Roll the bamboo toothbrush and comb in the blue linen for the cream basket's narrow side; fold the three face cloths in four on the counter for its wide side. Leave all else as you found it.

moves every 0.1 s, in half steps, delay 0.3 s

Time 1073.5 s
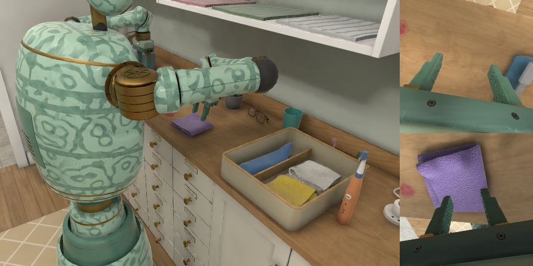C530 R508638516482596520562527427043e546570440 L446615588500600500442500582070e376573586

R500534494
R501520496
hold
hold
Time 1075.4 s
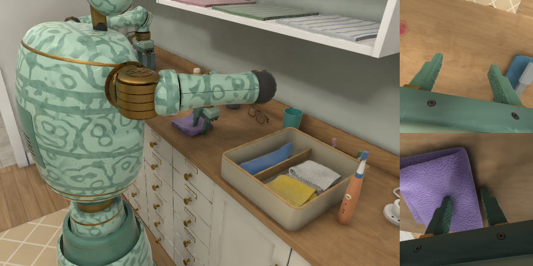C530 R509652514482596520564527428043e546578440 L446615588500600500442500582070e376573586

R497504501502500501495
R495504503502500501490
R497504503502500501500
R497504503504500501492
R495504503505500504500
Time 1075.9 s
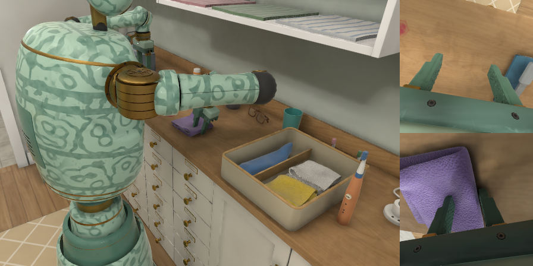C530 R509652515481596521563528428033e546578440 L446615588500600500442500582070e376573586

R495504503505500504496
R494504504504500506500
R494506504504500506500
hold
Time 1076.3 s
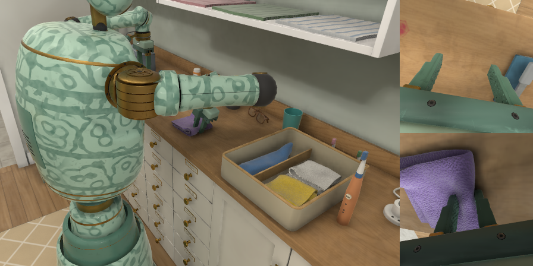C530 R508652515480595524563531429022e547579439 L446615588500600500442500582070e376573586

R497504501
hold
hold
R498504499500500500494
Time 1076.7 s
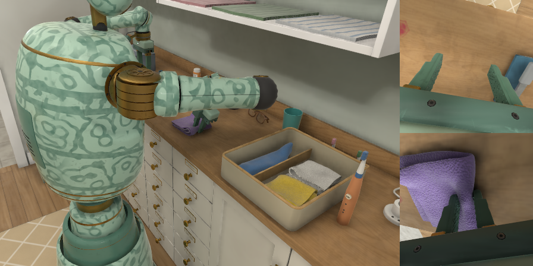C530 R507652516477594526562534430022e547581438 L446615588500600500442500582070e376573586

R497504501
R497506501500500500495
R495504503
R496504501500500500494
R495504503
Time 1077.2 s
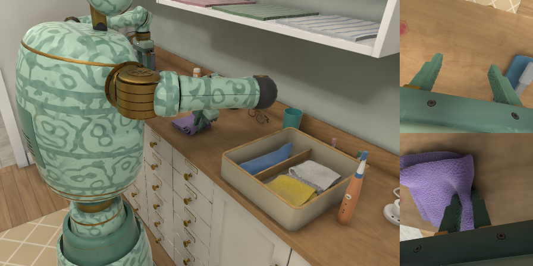C530 R507652516477594526562535430014e547581438 L446615588500600500442500582070e376573586

hold
R495506503
R495506503498500499494
R496504501
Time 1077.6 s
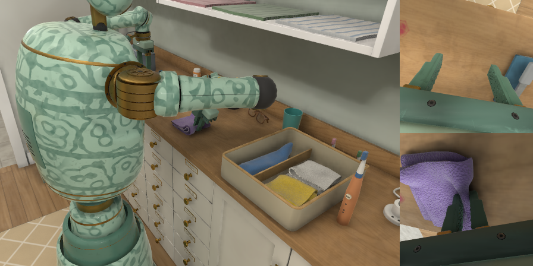C530 R507651517477594526562535430012e547581438 L446615588500600500442500582070e376573586

R497504501500500500495
R497506501500500500495
R498506499
hold
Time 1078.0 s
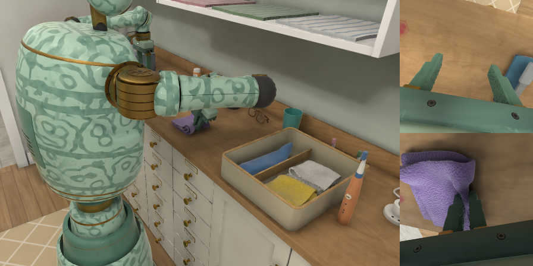C530 R506651517478594526562534430008e546580439 L446615588500600500442500582070e376573586

hold
R498506499
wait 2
R499492497
R499478496498500499500
R501470496496500499500
R499468496496500499500
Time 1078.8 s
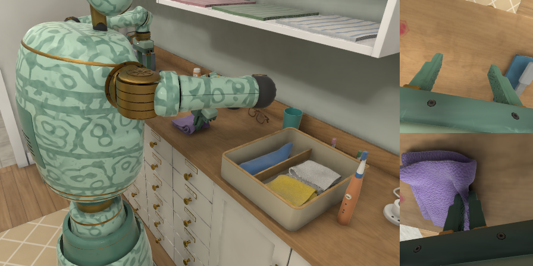C530 R506651517478594526562534430008e546581439 L446615588500600500442500582070e376573586

R499468496496500499500
R501468496497500497500
R501466496497498497500
R500464494497496497500
